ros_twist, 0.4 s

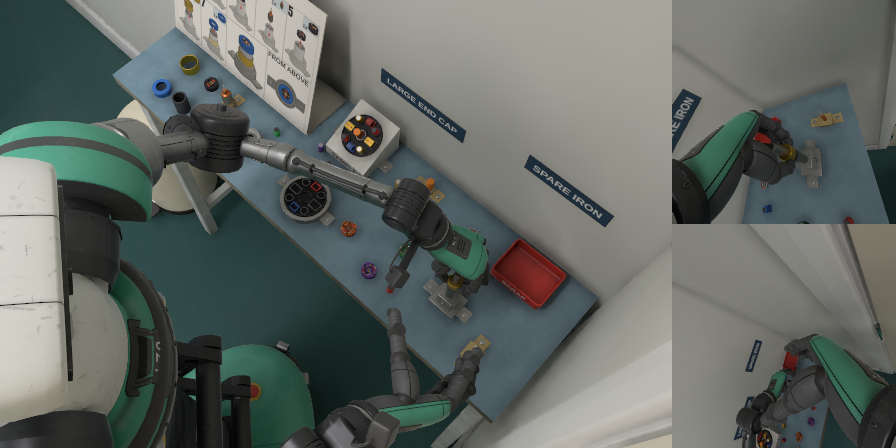R 436 -10 378, 34 92 -22, 80 -40 -44, 96, tips 15 -12 123, 21 106 124, 4 106 125, -13 107 122, -28 104 102. L 527 149 108, 0 0 -100, -90 43 0, 18, tips 14 -29 124, 25 -62 126, 7 -62 125, -10 -41 57, -22 -41 51. Base. Camera 320 -202 1166, 2 41 -91, 99 -11 -3

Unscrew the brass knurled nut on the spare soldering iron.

right_twist: {linear: {x: 0.000, y: 0.000, z: 0.000}, angular: {x: 0.00, y: 0.00, z: 0.00}}
right_gripper: {position: 0.096}
right_thumb: {thumb_x: 0.000, thumb_y: 0.000, thumb_z: 0.000}
right_index: {index_x: 0.000, index_y: 0.000, index_z: 0.000}
right_middle: {middle_x: 0.000, middle_y: 0.000, middle_z: 0.000}
right_ring: {ring_x: 0.000, ring_y: 0.000, ring_z: 0.000}
right_little: {little_x: 0.000, little_y: 0.000, little_z: 0.000}
left_twist: {linear: {x: 0.000, y: 0.003, z: 0.001}, angular: {x: -0.01, y: -0.01, z: 2.08}}
left_gripper: {position: 0.003}
left_thumb: {thumb_x: 0.003, thumb_y: -0.002, thumb_z: 0.000}
left_index: {index_x: 0.000, index_y: 0.000, index_z: 0.000}
left_middle: {middle_x: 0.000, middle_y: 0.000, middle_z: 0.000}
left_ring: {ring_x: 0.000, ring_y: -0.002, ring_z: -0.002}
left_little: {little_x: -0.001, little_y: -0.003, little_z: -0.003}
cmd_vel: {linear: {x: 0.000, y: 0.000}, angular: {z: 0.000}}
